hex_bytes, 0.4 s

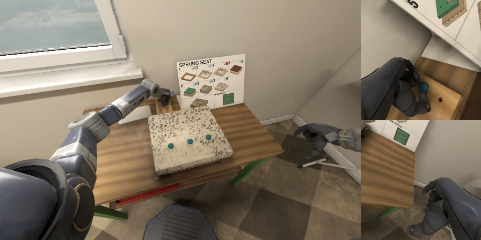R 464 446 253, -1 100 0, 13 0 99, 54, tips 15 0 124, 15 94 125, 6 44 75, -10 41 66, -21 39 59. L -89 581 631, 2 100 5, -34 5 -94, 18, tips 17 -24 107, 17 -70 108, 7 -43 74, -10 -40 66, -21 -39 59. Base. Head 11 50. Camera 611, 0 77 64, 100 0 0

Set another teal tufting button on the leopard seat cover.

8008008008008008006F18008008008008008008008008008008008008008008007FB806864800800800D04800800800800800800800800800800800800800800800800800800800800
